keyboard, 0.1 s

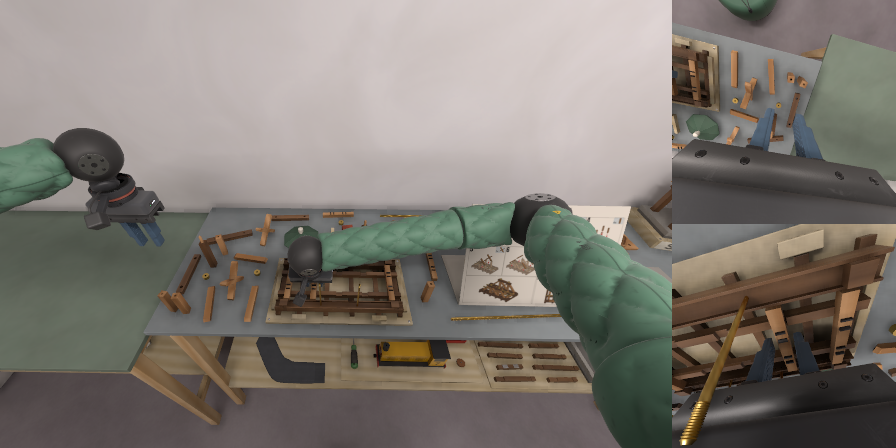R -62 662 448, 1 95 30, -100 0 2, 28. L -414 433 405, 0 100 0, -100 0 2, 28. Base. Head 1 43. Camera 1593, 0 69 73, 100 0 0

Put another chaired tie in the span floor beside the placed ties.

R> d6 r15 s1 L> d10 f2 s1 q2
